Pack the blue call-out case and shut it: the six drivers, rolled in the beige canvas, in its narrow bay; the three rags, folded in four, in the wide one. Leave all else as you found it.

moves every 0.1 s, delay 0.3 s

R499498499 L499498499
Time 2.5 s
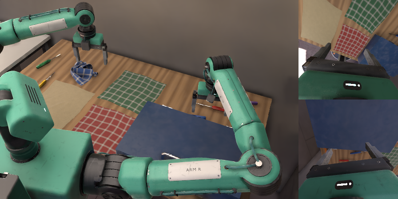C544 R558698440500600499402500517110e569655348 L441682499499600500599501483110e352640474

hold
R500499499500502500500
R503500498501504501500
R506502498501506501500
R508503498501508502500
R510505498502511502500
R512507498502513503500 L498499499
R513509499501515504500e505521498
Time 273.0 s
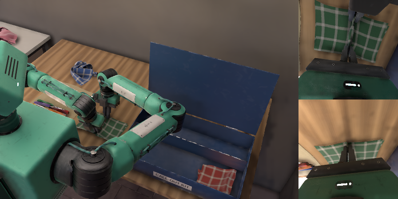C544 R450757487490597478592500460004e521697434 L441756467510597523592500460006e358703506

R500469499 L500469499
R499468498 L500469498e504483504
R499468496 L499468497e504477505
R499469495 L499468495500501500500e504467506
R499470493500501500500 L499469493e504469505
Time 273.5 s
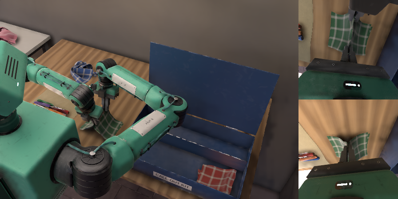C544 R450742487490597478592500460004e522690435 L441741466510597522592500460004e360697507

R499470491 L498470491500501500500e505470503
R499470489500501500500 L497470490500501500500e503466503
R498470488500502500500e505480499 L497470489500501500500e503471500
R498470487e505472498 L498470488499502500500e504474499
R498470488499501500500e504476498 L498471488e504467498
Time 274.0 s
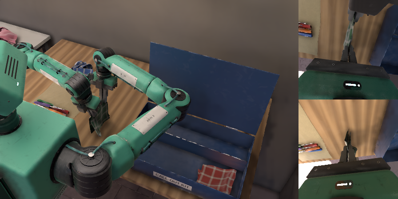C544 R449726484490597479591501459004e524682435 L440725463510597523591500459004e363680510

R498471488499501500500 L497471488500501500500e504469497
R498472488500502500500 L497471488500501500500
R498475489e504482496 L497474489500502500500
R499478491500501500500e503475495 L498478491e501479497
R499483493e502482496 L498483493e498477497
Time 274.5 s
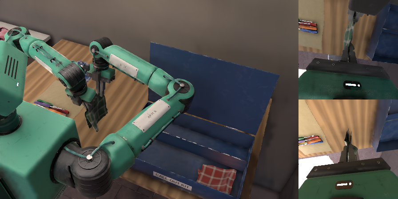C544 R448710478489597479590500456004e526670434 L439709458511597522590500456004e366662509

R499488494e501493498 L498488495e498483497
R499493497 L499493497e498492499
hold
hold
hold
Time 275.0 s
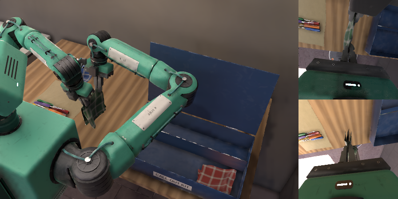C544 R448701474489597479589500455004e528660432 L438700454511597522589500455004e366651507

hold
B500496500
B499487500
B498474499
R503498497 B498462498
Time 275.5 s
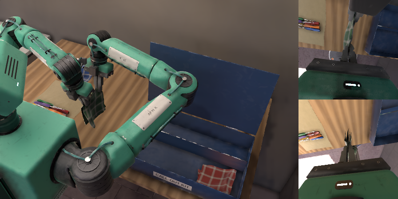C544 R448701474489597479589500455004e528660432 L438700454511597522589500455004e366650507

B497452498
B496444498
B496439498
B496438498
B496439498
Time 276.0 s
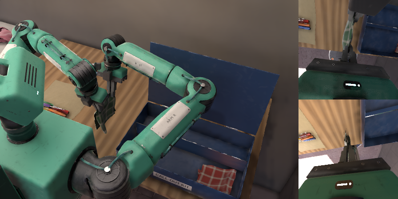C544 R465701465489597479589500455004e542660423 L455700445511597522589500454004e381650500

B497442498
B497449498
B497458498
B498469498
B499481499
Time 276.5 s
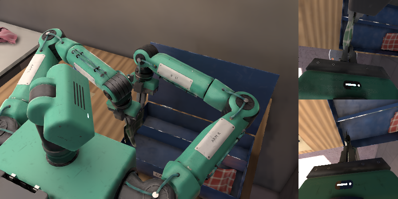C544 R495701448489597479589500454004e571660407 L485700428511597522589500454004e411650484

hold
hold
hold
hold
hold
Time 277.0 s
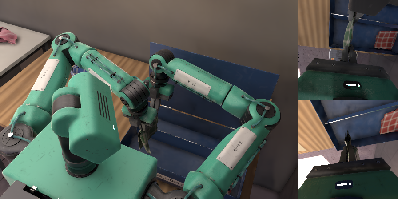C544 R505701442488597479589501454004e584660399 L495700422511597522589500454004e424650477

hold
hold
hold
hold
hold
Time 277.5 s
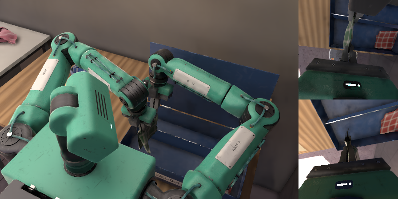C544 R505701442489597479589500454004e584660399 L495700422512597522589500453004e424650477

hold
hold
hold
hold
hold
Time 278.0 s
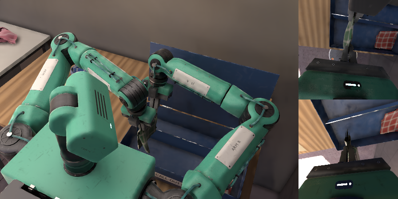C544 R505701443489597479589500454004e584660399 L495700423512597522589500454004e424650477

hold
hold
hold
hold
hold
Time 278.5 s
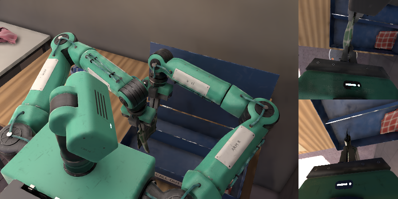C544 R505701443489597479589500454004e584660399 L495700423512597522589500454004e424650477

hold
hold
hold
hold
hold
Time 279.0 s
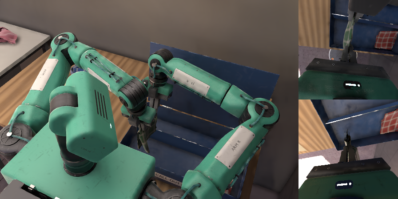C544 R505701443489597479589500454004e584660399 L495700423512597522589500454004e424650477

hold
hold
R499502499 L499502499
R499506499 L499507499
R498511500500499500500 L499511500500499500500
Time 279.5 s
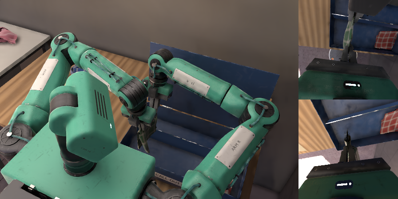C544 R505701443489597479589500454004e584660399 L495700423512597522589500454004e424650477

R498515500 L499514500
R498519500 L498519499500499500500
R498521500500499500500 L498522499
R497523500 L498523499500499500500
R497523500501499500500 L498523500
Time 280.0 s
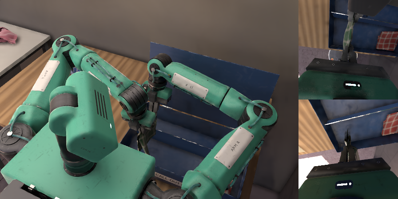C544 R504707443489597479589500454004e584663399 L494706423511597522589500454004e424653478

R499523499 L499523499500499500500
R500522499500499500500 L500523498
R502521498 L503522497
R505522497 L505521497
R508520496 L508520496
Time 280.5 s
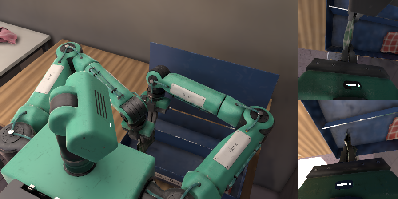C544 R504721443489597479590500456004e584670400 L494720423511597522590500456004e425661479

R511517495 L510518495
R514514493 L514514492
R517512491 L517511491e521508494
R519509490 L519509490e523505493
R520508490 L520509490
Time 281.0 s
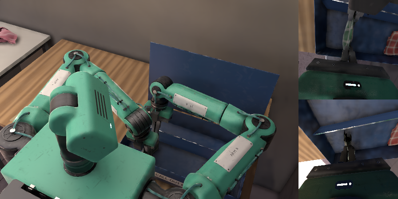C544 R508732441489597478590500456004e586676397 L498732421511597522590500456004e430669478

R520508490 L519508490
R520509490 L519509490
R519510490 L519509490
R519510491 L519510490
R519509491 L519510490
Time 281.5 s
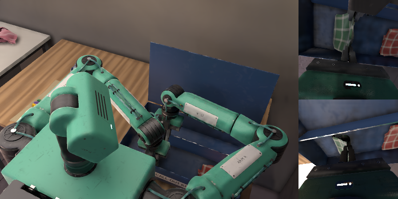C544 R519738436489597479590501456004e594680388 L509737416511597522590500456004e441673474

R519509491 L519510491
R518510491 L518509490
R518510490 L518509490
R519509490 L519510490
R519509491e509501484 L518509491e516507488
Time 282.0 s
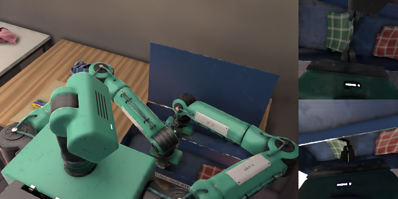C544 R529744431489597479590501456004e601682379 L520744411511597522590500456004e452677468

R516508492 L516508492e514505490
R513506494 L513506493
R510505495 L509505495
R507503496 L506503496
L503500498
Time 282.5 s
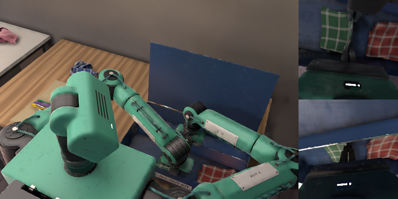C544 R539750426489597479590501456004e605683369 L530749406511597522590500456004e462681462

hold
L499498499
hold
hold
hold
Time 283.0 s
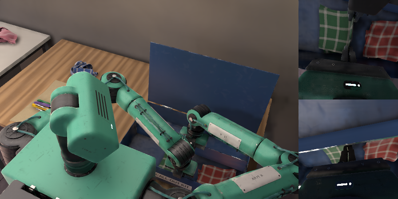C544 R542752425489597479590501456004e607684366 L533751404511597522590500456004e464683460

hold
L498499499
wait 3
R499498500500500500540 L498498499500499500540
R499498500500500500540 L498498499500499500540
R499499499500500499540 L499498500500500500540
R499499499500500499532 L499498500500500500537
hold
